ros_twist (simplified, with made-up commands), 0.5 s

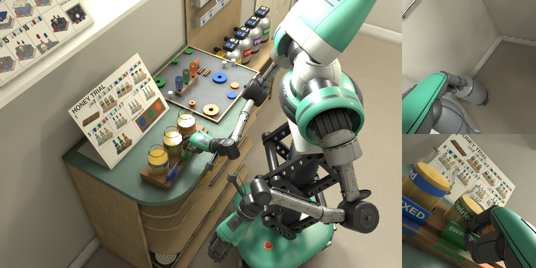R 451 -5 863, 35 -32 -88, 72 -52 47, 0, tips 18 54 117, 22 65 126, 3 68 125, -9 33 68, -19 34 62. L 350 455 970, -1 1 -100, -82 -57 0, 96, tips 15 12 123, 21 -106 124, 4 -106 125, -12 -107 122, -28 -104 102. Base. Camera 448 1001 2083, -3 -67 -74, -100 5 -1

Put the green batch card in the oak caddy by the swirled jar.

right_twist: {linear: {x: 0.000, y: -0.008, z: -0.027}, angular: {x: 0.16, y: 0.03, z: 0.00}}
right_gripper: {position: 0.001}
right_thumb: {thumb_x: 0.002, thumb_y: 0.007, thumb_z: 0.000}
right_index: {index_x: 0.000, index_y: 0.000, index_z: 0.000}
right_middle: {middle_x: 0.002, middle_y: 0.002, middle_z: 0.001}
right_ring: {ring_x: 0.000, ring_y: 0.000, ring_z: 0.000}
right_little: {little_x: 0.000, little_y: 0.000, little_z: 0.000}
left_twist: {linear: {x: 0.000, y: 0.000, z: 0.000}, angular: {x: 0.00, y: 0.00, z: 0.00}}
left_gripper: {position: 0.096}
left_thumb: {thumb_x: 0.000, thumb_y: 0.000, thumb_z: 0.000}
left_index: {index_x: 0.000, index_y: 0.000, index_z: 0.000}
left_middle: {middle_x: 0.000, middle_y: 0.000, middle_z: 0.000}
left_ring: {ring_x: 0.000, ring_y: 0.000, ring_z: 0.000}
left_little: {little_x: 0.000, little_y: 0.000, little_z: 0.000}
cmd_vel: {linear: {x: 0.000, y: 0.000}, angular: {z: 0.000}}
